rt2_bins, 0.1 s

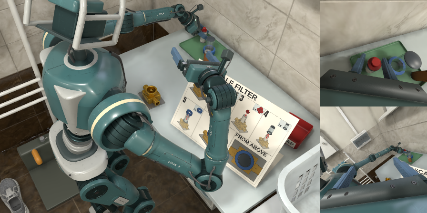R 324 -160 448, 21 97 -12, 91 -24 -33, 110. L 750 297 47, 64 -37 -67, -49 -87 1, 47. Base. Camera -161 -798 1134, 33 56 -76, 87 -50 0

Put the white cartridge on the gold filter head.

0 128 128 128 128 128 128 0 128 128 128 128 128 128 210 128 128 128
